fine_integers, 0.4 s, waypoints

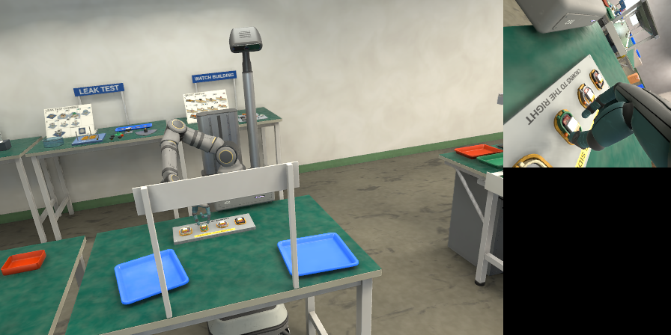R 316 -172 46, 19 0 -98, 1 100 0, 15, tips 12 20 105, 13 59 106, 5 36 62. Base. Camera 1732 -243 777, -92 19 -34, 24 97 -9
31572,-17200,4563,123,29469,51,1492,1243,1990,10496,1261,5860,10560,550,3623,6193,0,0,0

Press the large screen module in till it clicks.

31695,-18849,4739,129,29896,41,423,1243,2690,10496,1266,5125,10568,546,3599,6141,7,6,0
